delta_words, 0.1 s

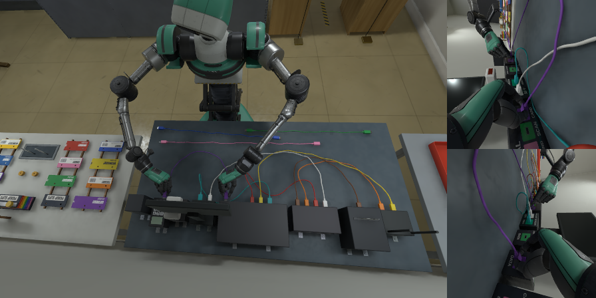R -346 893 196, -1 70 -71, 99 -7 -9, 4, tips 16 34 124, 16 59 125, 7 46 62, -11 43 56, -22 42 51. L -62 892 186, -8 67 -74, 100 7 -4, 3, tips 14 -35 124, 16 -60 125, 7 -45 63, -10 -43 56, -22 -42 51. Base. Camera 939, -8 91 41, 100 8 0

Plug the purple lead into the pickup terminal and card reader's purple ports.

R left 1 down 1 near 2 tipaway 0 close 4t501519494i503483494m500499501r500500500l501500500 L left 1 down 1 tipaway 0 close 3t503482494i503518493m500500500r500500500l500500500 B500500500
